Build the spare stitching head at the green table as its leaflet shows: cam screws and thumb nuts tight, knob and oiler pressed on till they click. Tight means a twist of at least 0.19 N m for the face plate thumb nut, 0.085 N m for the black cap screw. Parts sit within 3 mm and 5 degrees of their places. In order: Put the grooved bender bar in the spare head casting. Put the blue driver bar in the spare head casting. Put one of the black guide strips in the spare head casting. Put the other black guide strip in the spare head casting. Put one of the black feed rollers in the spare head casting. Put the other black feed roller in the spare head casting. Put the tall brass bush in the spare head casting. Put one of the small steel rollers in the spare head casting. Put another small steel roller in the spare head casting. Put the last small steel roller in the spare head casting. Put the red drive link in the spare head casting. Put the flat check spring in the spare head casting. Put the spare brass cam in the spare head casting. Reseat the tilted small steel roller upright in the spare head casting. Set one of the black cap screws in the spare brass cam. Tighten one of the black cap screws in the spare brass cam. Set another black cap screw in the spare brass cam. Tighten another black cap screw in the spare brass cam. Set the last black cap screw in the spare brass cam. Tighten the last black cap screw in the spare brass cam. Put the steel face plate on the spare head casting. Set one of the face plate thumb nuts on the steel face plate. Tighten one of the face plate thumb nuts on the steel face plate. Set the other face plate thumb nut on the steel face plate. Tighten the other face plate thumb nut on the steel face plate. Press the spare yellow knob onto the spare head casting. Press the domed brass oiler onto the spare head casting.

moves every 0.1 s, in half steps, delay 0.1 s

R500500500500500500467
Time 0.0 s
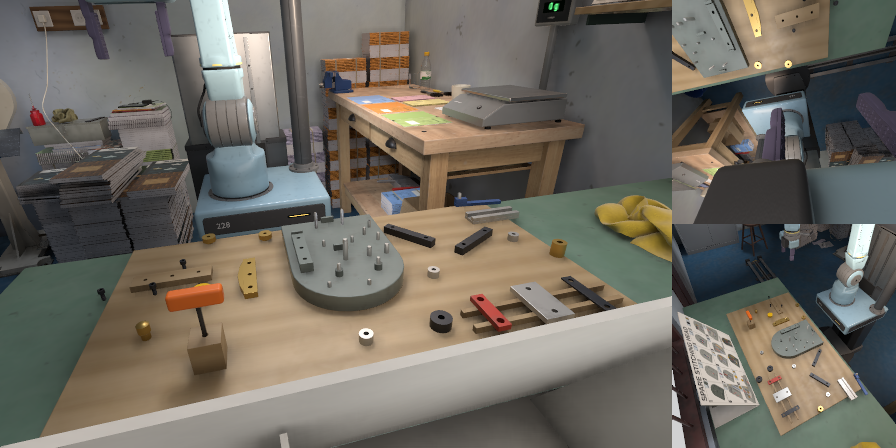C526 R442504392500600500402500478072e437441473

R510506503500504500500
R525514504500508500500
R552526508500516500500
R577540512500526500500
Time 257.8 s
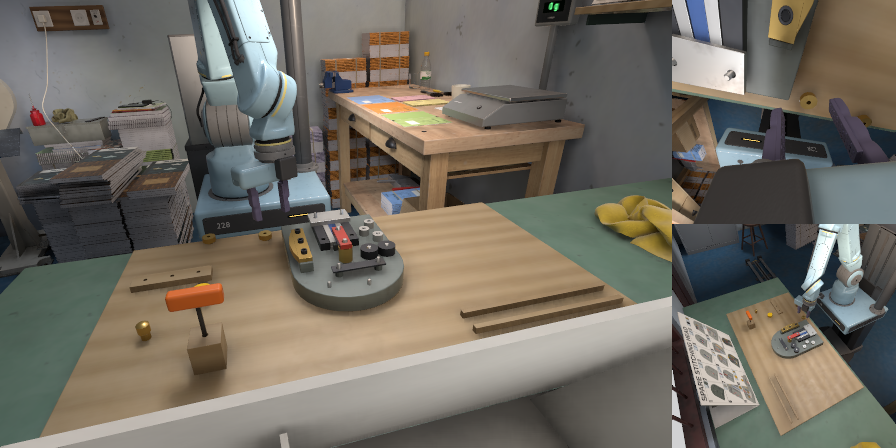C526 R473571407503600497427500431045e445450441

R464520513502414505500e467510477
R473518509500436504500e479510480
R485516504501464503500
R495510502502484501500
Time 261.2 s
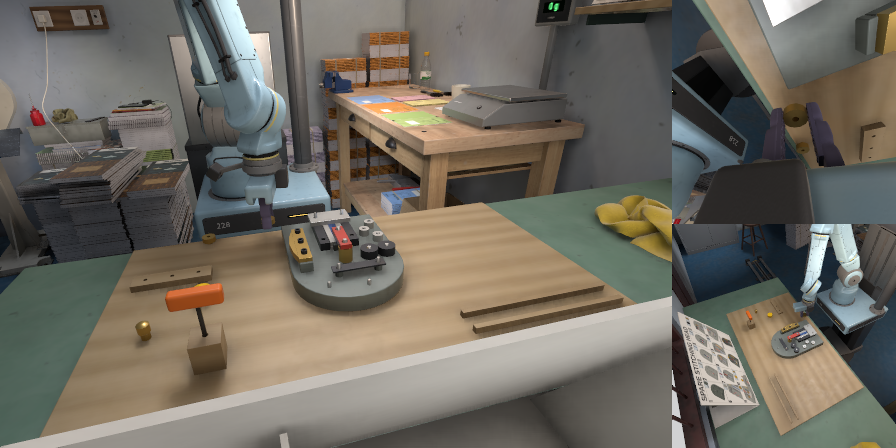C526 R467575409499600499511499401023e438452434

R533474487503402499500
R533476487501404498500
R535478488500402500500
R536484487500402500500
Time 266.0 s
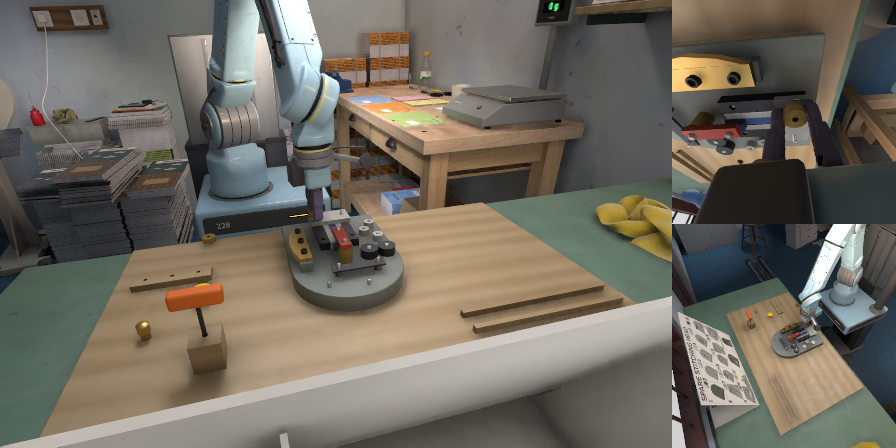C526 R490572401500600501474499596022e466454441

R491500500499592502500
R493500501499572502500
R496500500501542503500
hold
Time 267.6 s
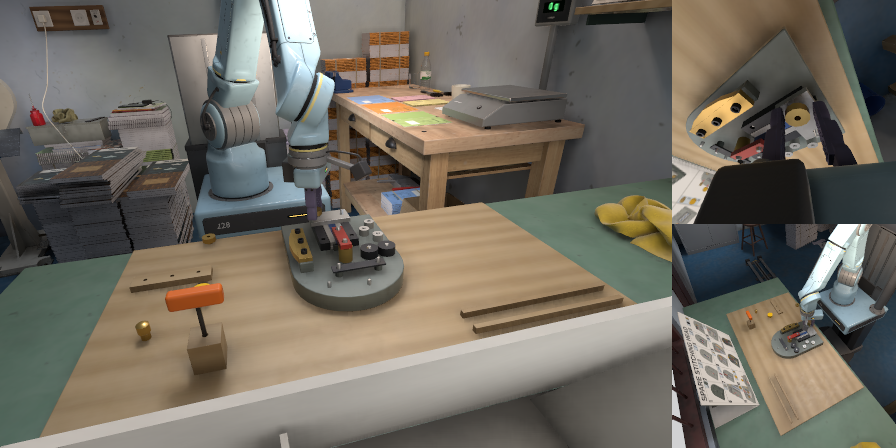C526 R488571400500600501511499599029e470454444

R514500503500392500500
R513500506500390500500
R511500510500388500500
R510500512500390500500e473500482
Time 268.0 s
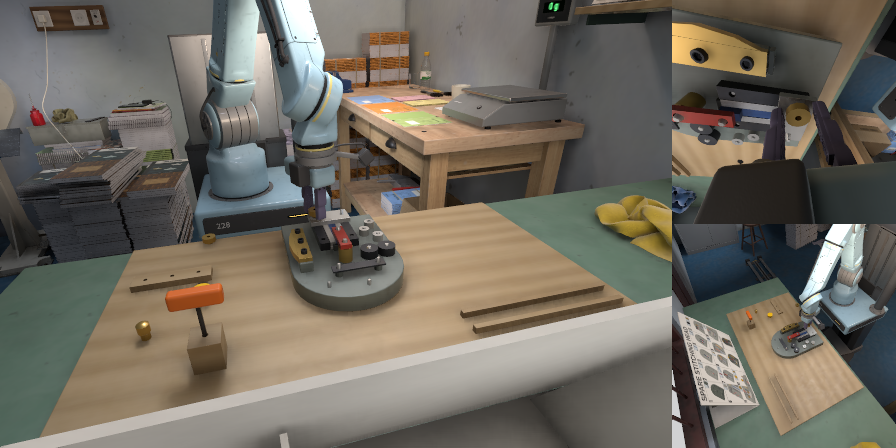C526 R491571401500600500434500576029e466454441

R507500513500390500500
R504500511500390500500
R502500514500392500500
R497500514502392501500
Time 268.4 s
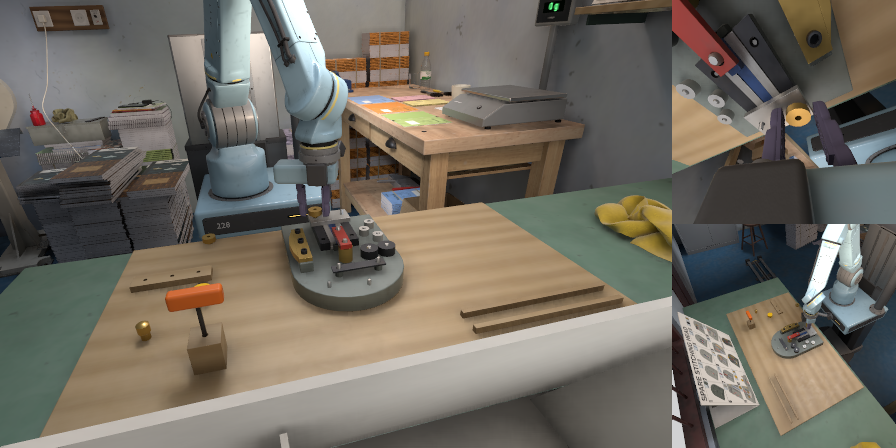C526 R492571403500600500400500502029e460454438

R496500513500390500500
R495500511501390498500
R491500509501390498500
R487500507500390500500
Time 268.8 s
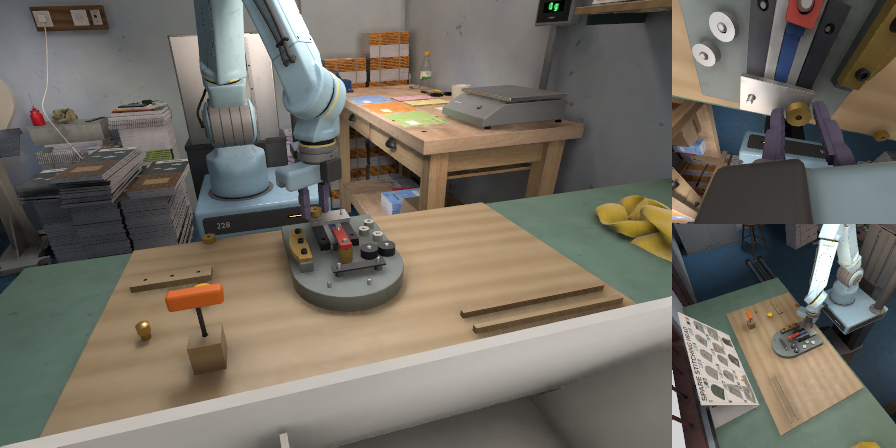C526 R491571406500600501431500427029e454454435

R487500507500388500500
R487500503500390500500
R485500499501390498500
R486500497501390498500
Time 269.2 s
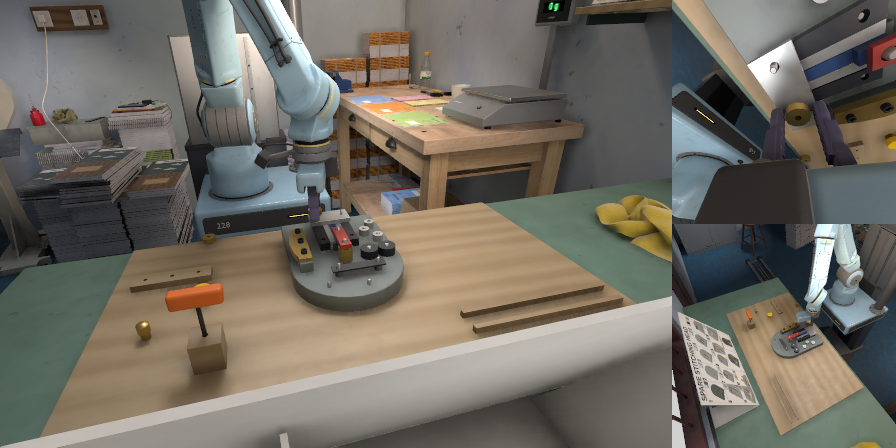C526 R489571407499600501509501400029e448455432

R487500494501390498500
R490500493500390500500
R492500489500394500500e461518471
R493500487501396498500
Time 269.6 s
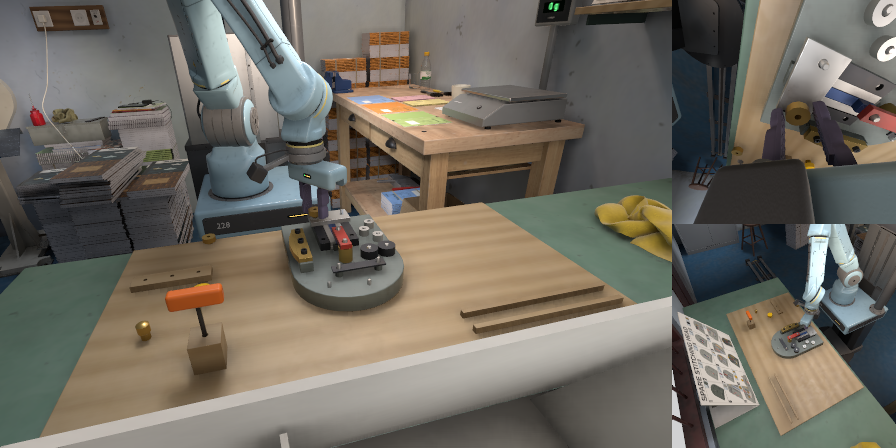C526 R486571406499600501579501439029e440457427

R496500487501406498500
R502500492500424500500
R504502496500456500500
R501500498500484500500
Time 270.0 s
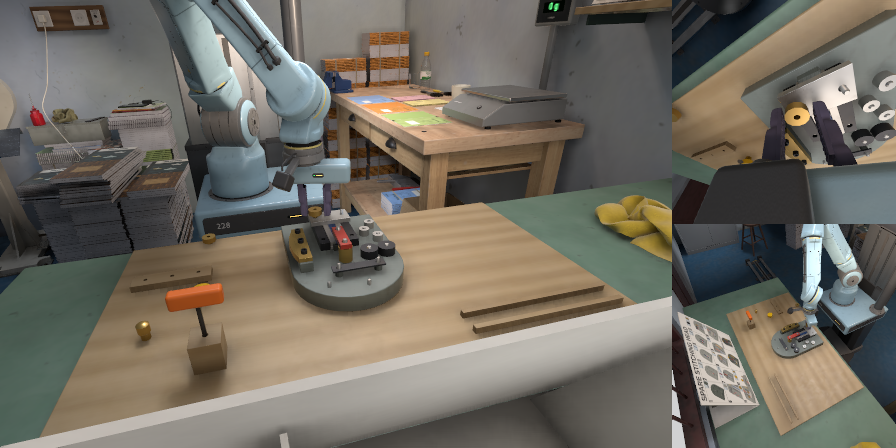C526 R486571404499600501600501499029e433461421

hold
R500500500
R500500500500500500471
hold
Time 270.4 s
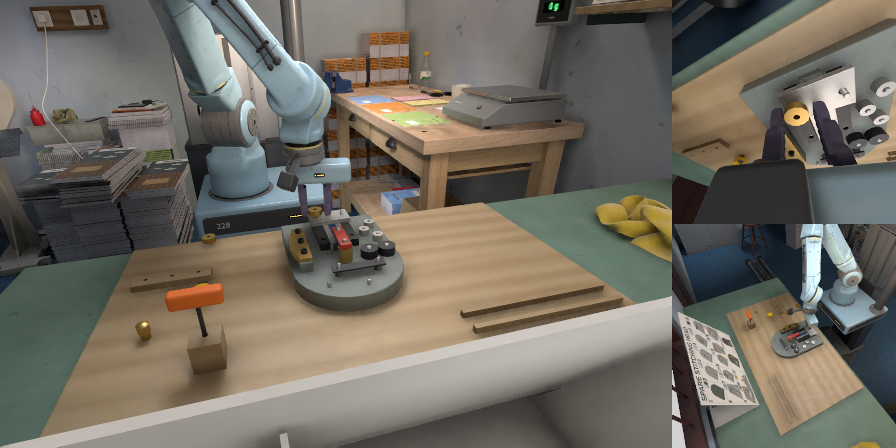C526 R486571404499600501600501502029e432461421

hold
hold
R500500500500502500500
R501502503500524500500
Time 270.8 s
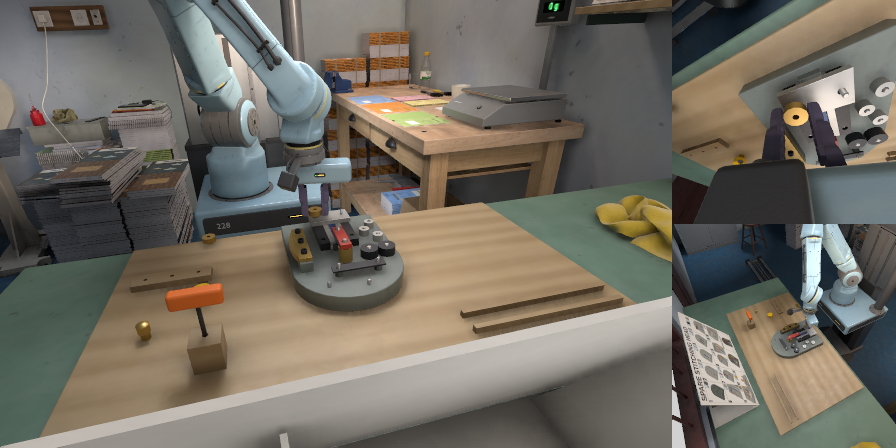C526 R486571404499600501600501502024e432461421

R502502505500550500500
R503502508498576499500
R504502509498598499500
R507502508500608500500
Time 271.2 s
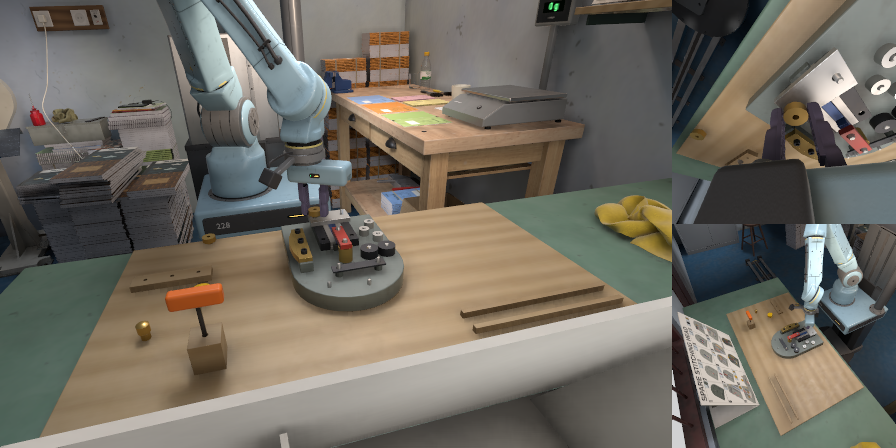C526 R486571405500600500591500459024e436459423

R508502506500610500500
R509502504500610500500
R510502503500612500500
R511502501500612500500
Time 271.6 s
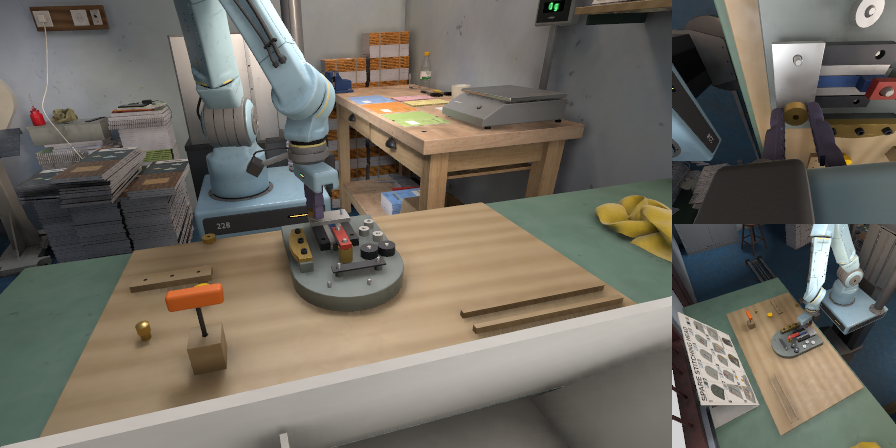C526 R488571406500600500531500405024e443456429

R512502499500610500500
R511502496500610500500
R510502494500610500500
R506502492500610500500e527498509
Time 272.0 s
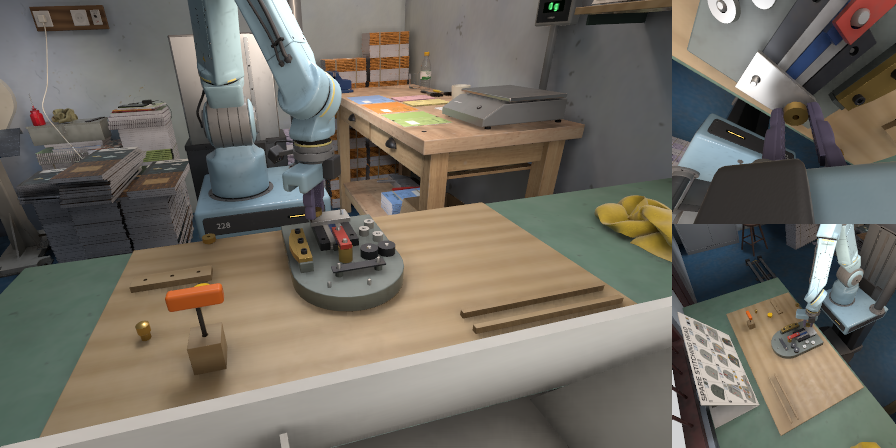C526 R490571406500600500451500413024e451454434

R504502491500612500500e525500508
R503502490500610500500
R501502489500610500500
R498502490500610500500
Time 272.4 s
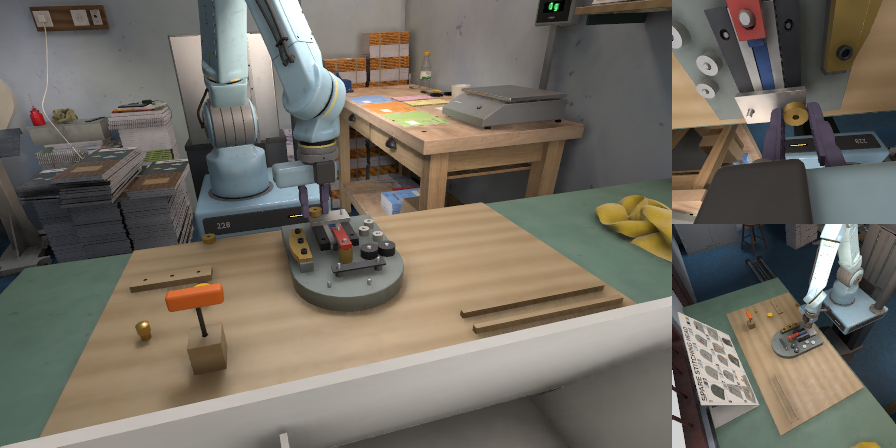C526 R492571404500600500402500478024e457454436

R496502489500610500500
R494502490500610500500
R491502491500610500500
R490502493500610500500
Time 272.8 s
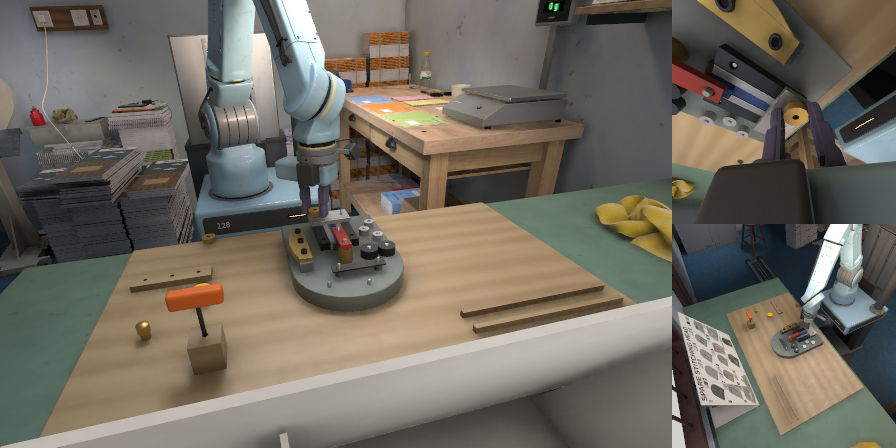C526 R491571402500600500418500557024e462454439

R489502495500610500500
R487502498500610500500
R487502500498610499500
R487502503498610499500
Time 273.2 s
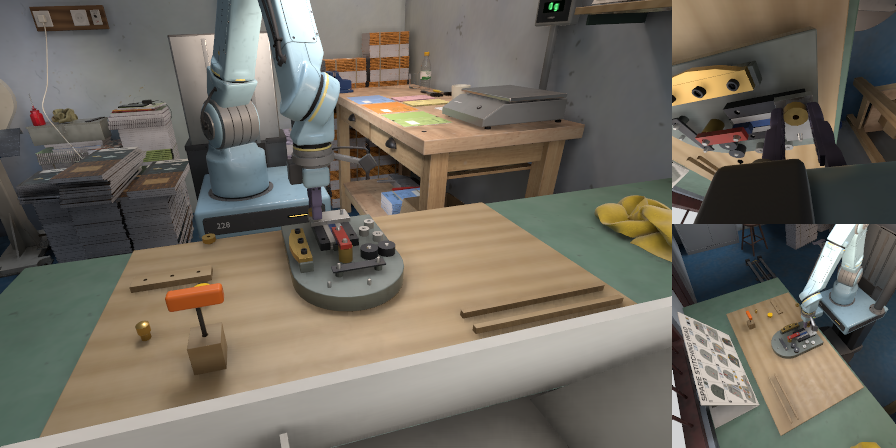C526 R489571401499600500488500599024e468454443

R487502504500608500500e517500515
R488502505500596500500
R493502505500576500500
R496502504500546500500
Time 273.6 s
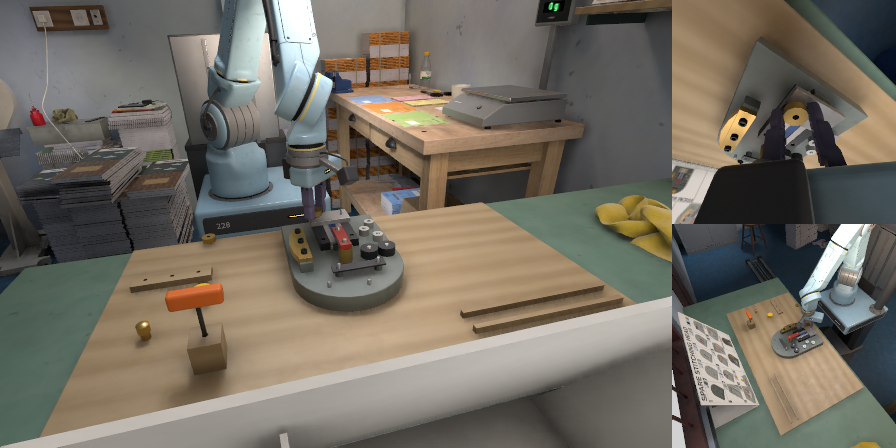C526 R487571401500600500559500581024e472454446

hold
R499502502500502500500
hold
R499502502500500500510
R499502502500498500506
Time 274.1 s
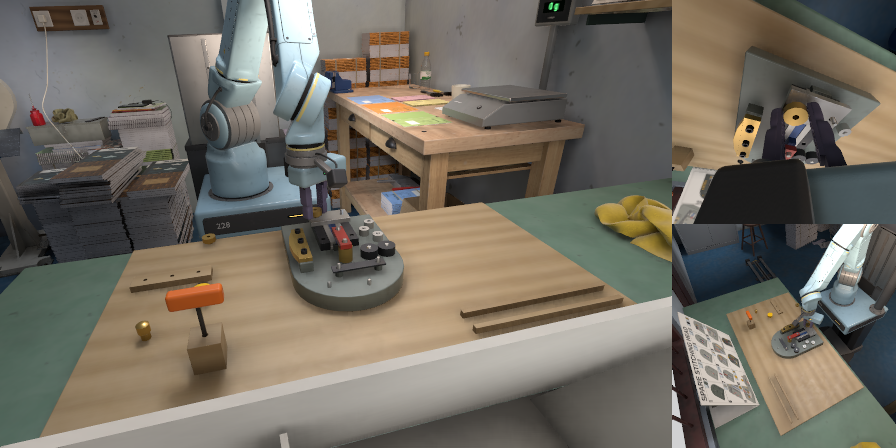C526 R487571402500600500569500572024e473454447

R499502502500498500500
hold
R502500501500498500500
R502500496500478500500
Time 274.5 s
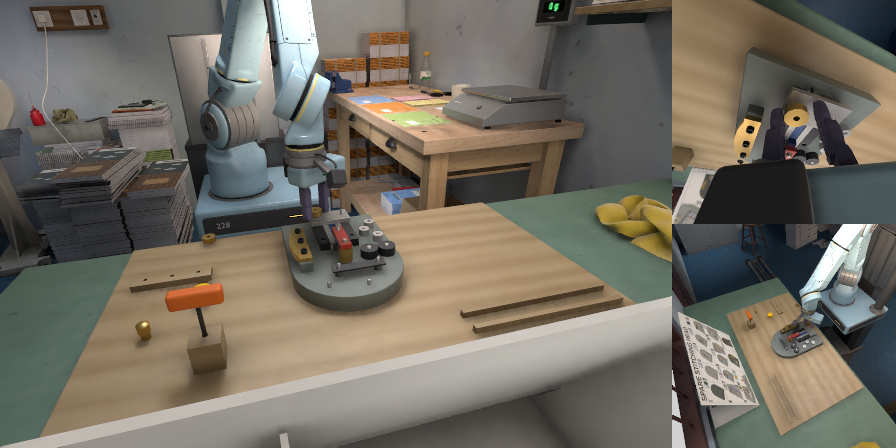C526 R487571402500600500569500572030e473454447

R504500493502450501500
R506500492502422501500
R510500494501402498500
R513500497501392498500
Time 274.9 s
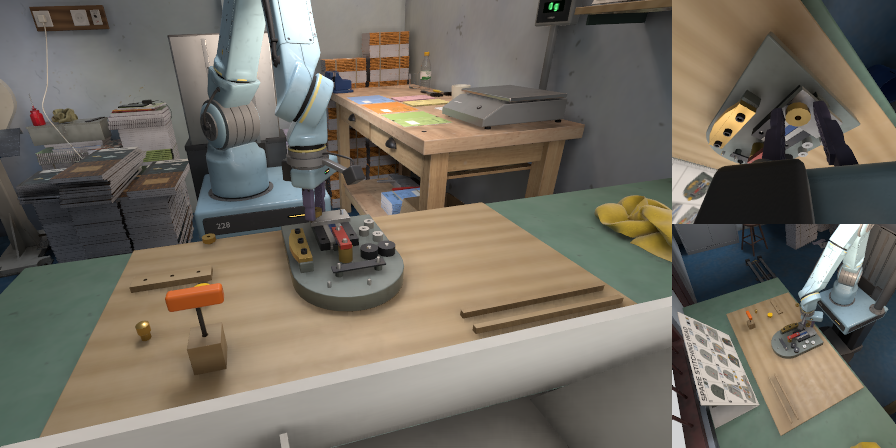C526 R488571400499600500531500595030e471454445

R513500500500390500500
R514500503500390500500
R513500506500390500500
R512500508500390500500
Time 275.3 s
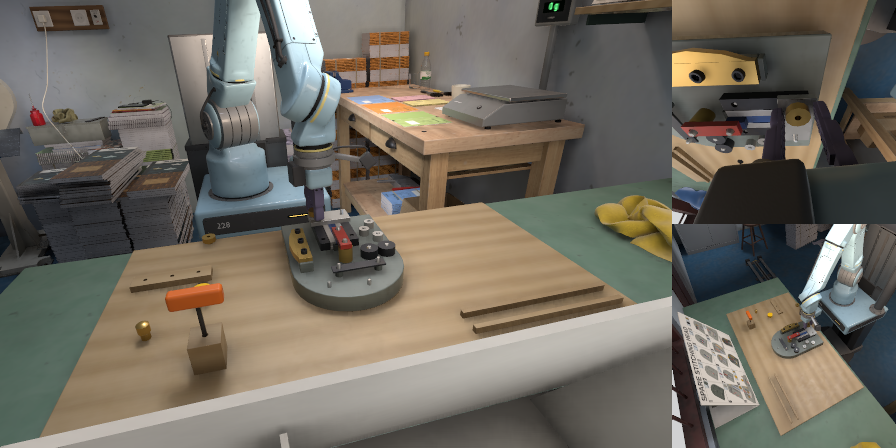C526 R491571401500600500451500587030e466454441

R508500511500390500500
R505500512500390500500
R504500513500390500500
R502500514500390500500e471500486
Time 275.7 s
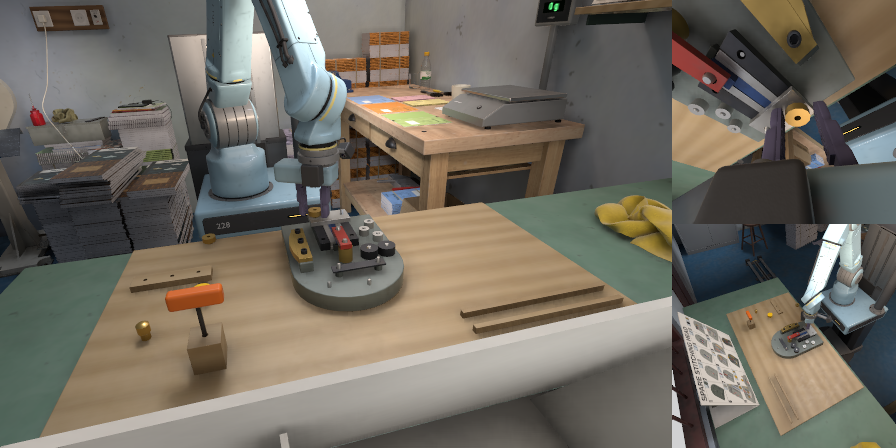C526 R492571403500600500402500522030e462454438

R497500514500390500500e470500485
R494500513500392500500e471500486
R494500513500390500500
R491500509500390500500
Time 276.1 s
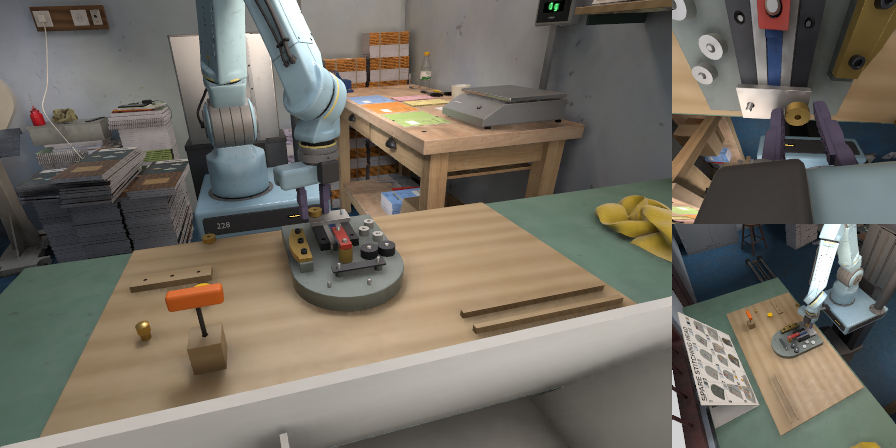C526 R492571406500600500418500442030e456454435

R489500508500392500500
R488500505500392500500
R487500503500390500500
R485500499500390500500
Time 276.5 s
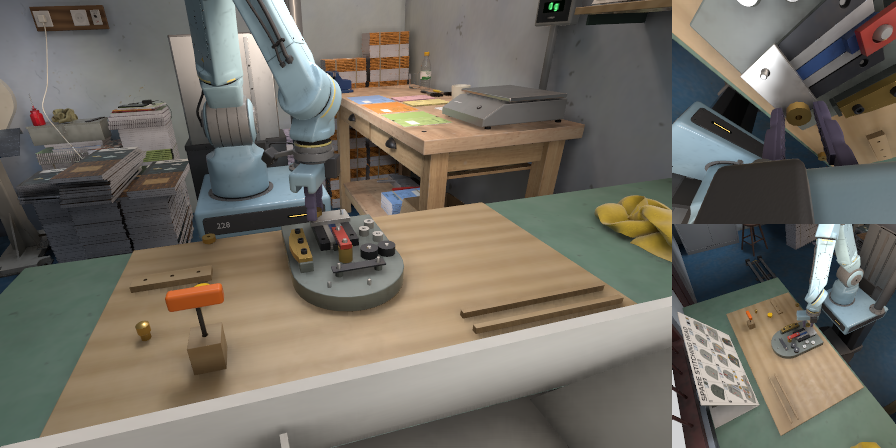C526 R489571407499600500488500401030e449454432

R486500497501392498500
R487500494501392498500
R488500492500390500500
R492500489500392500500
